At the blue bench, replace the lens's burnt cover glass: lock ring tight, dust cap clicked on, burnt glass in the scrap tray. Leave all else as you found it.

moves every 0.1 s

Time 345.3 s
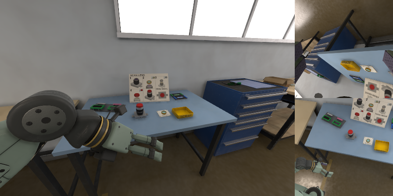C525 R496569302558576531421542545120e410571225

hold
Re497507508
Re493519524
Re492526535
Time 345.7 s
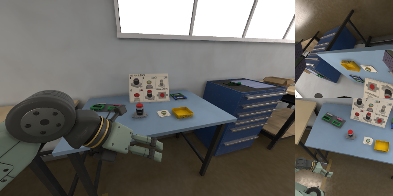C525 R496569301558575531421542545120e409575230

Re494527539
Re497525540
hold
hold
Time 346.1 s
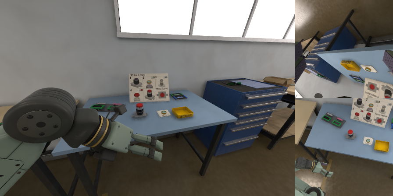C525 R496568301558575531421542545120e407585244

R499498507501498502460
R497495517503495503460
R494492529506491505460
R492489538508488506460e504505552
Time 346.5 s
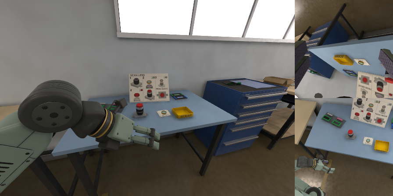C525 R494566311550577541415535539106e407579245

R491488542508486507460e506507563
R491489545508486507500e506489534
R490487542509485508500
R491486542509485507500
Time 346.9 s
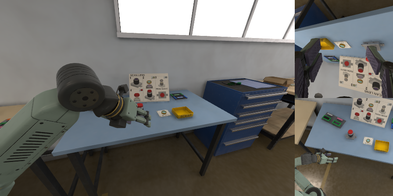C525 R490560329532575558405522524070e410576262

R490487544509486507500
R490487544509486507500
R490487542510486508500
R491487542510486508500
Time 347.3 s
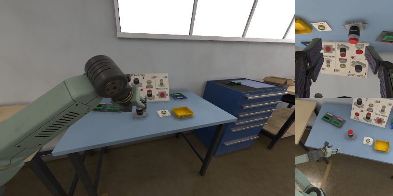C525 R486556345514571569401511509070e413563265

R490487543509486507500e512473513
R491487540509486507500e513475515
R493490531508489506500
R495493521505493504500
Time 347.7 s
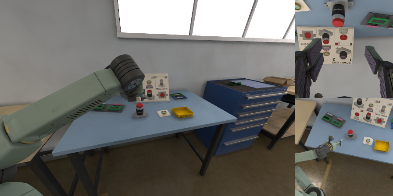C525 R483551362493562578400501490070e418553271

R497496511503496502500
R499499504
hold
hold
B504500500
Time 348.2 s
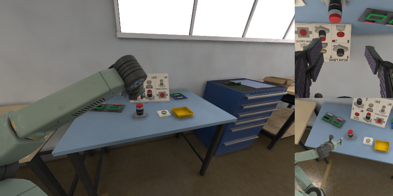C525 R482550365489560579401500487070e419551272

B514500500
B529500500
B543500500
B552500500
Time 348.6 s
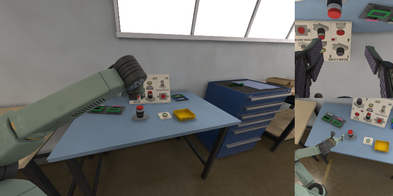C525 R482550365489560579401500487070e419551272

B559500500
B560500500
B557500500
B549500500
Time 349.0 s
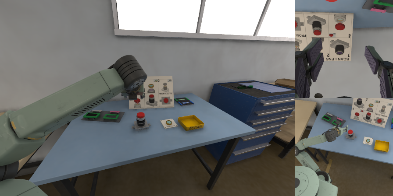C525 R482550365489560579401500487070e419551275

B537500500
B523500500
hold
hold
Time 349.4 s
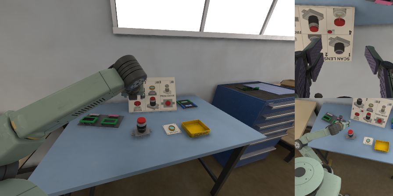C525 R482550364490560579401500487070e419551271

hold
hold
hold
hold
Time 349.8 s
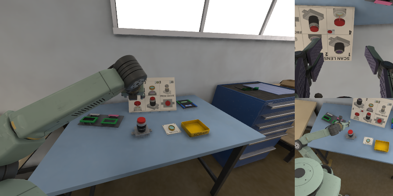C525 R482550364489560579401500487070e419551272

R500501500
R502506502498502501500
R503512504495504501500
R504516506491505501500
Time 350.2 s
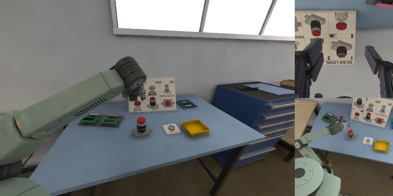C525 R483553365491563577401499490070e419552273

R504519506487506501500
R505521506484506502500
R505522505483506502500
R505521505483506501500
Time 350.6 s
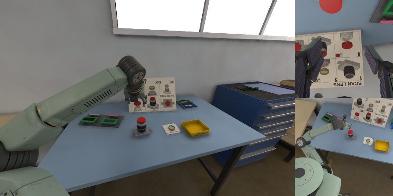C525 R485563368496580560400495501070e422551280

R505521505483506501500
R504521505483506501500
R504521505482506501500
R504521505483505501500
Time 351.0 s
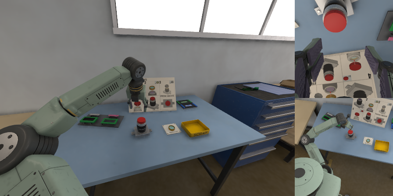C525 R486571370499592540401495510070e427551289

R505521505483505501500
R504522504482506501500
R503522504482506501500
R503520503483505501500
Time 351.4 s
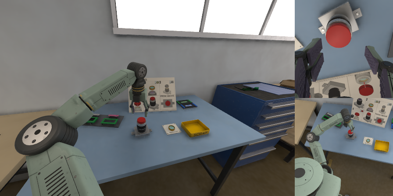C525 R488581372501599511402498521070e434553299

R503516502485504501500
R501509500491502501500
R500503500
hold
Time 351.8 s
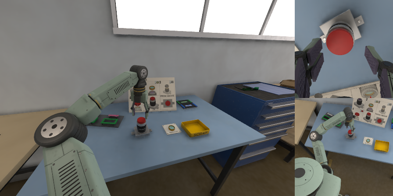C525 R489584372500600500403500523070e438554304

hold
R503508498500500500492
R505515495e495503496
R504517496e494500494
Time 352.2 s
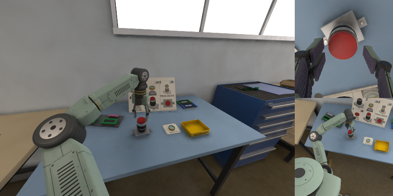C525 R490588371500600500403500523062e438555304

R501514498e496497494
R500507499
hold
R500500500
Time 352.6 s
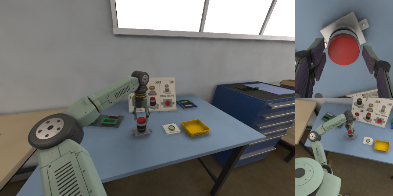C525 R490591371500600500403500523062e437554302

R500500500500500500479
hold
hold
hold
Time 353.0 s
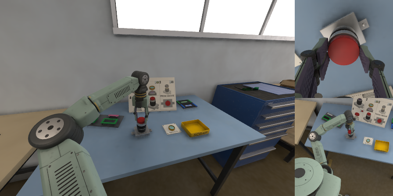C525 R490591371500600500403500523050e437554302

hold
hold
hold
hold
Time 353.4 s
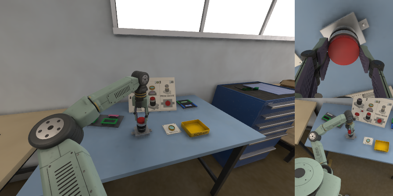C525 R490591371500600500403500523049e437554302

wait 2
R500496500
R500491500
R500483497
R501480494500502500500
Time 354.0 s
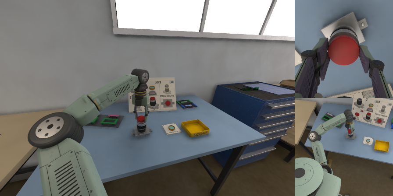C525 R490587370500600500403500523049e437552302

R501483490500509500500
R501490487500516500500
R501496484500518500500
R501499483500518500500
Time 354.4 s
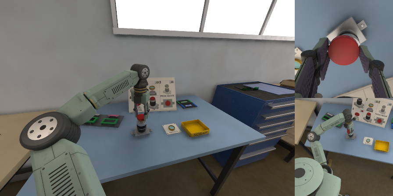C525 R491582365500600500409500541049e436551300

R501500482499519500500
R501500482499519499500
R501500482499519499500e492496488
R501500482500519500500e493492486
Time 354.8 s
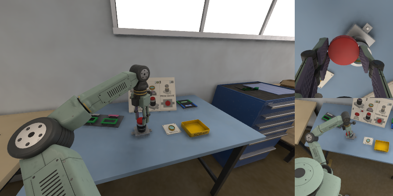C525 R491582357500600500425500566049e432552296

R501501482500519500500e493499491
R501503483500520500500
R501505484499519500500
R501508485499519500500e493503492
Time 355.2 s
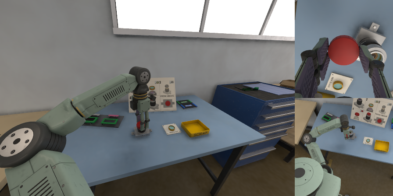C525 R492584350500600500446500584049e429554293

R501511487499519500500e494497489
R501513489500518500500e494502492
R501515490500519500500
R501515492500519500500e494507495
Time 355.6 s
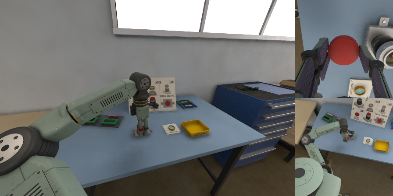C525 R492589345500600500473500596049e426555289

R500516493499519500500e495501493
R500516494499518500500e495505496
R500517496500519499500e494513499
R500518497500519499500e495514500
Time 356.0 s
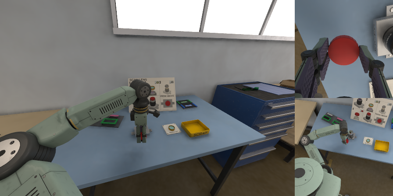C525 R492596342500600500501500600049e424558288

R500518497500519500500e496504496
R500517497500518500500e497500495
R500517498500519500500e497505498
R500517499500518500500e497514503
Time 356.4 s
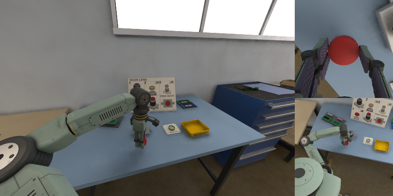C525 R492604341500600499529500596049e422560287

R500519500500515500500e497517504
R501520499500512500500e497514502
R501517500500507500500
R500513500
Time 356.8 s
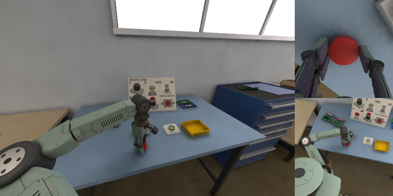C525 R492612341500600499545501589049e421566288

R500507500
R500502500501500500500
R500500500
hold
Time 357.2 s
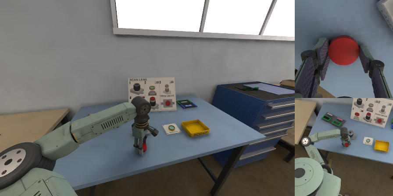C525 R492614341500600500546500589049e421567288

R500500500500500500510
R500500500500500500509
hold
hold
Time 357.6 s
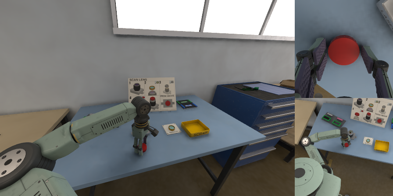C525 R492614341500600500546500589058e421567287

R500499500
R500493500500501500500
R500485500500504500514
R500480500500510500500e503485498
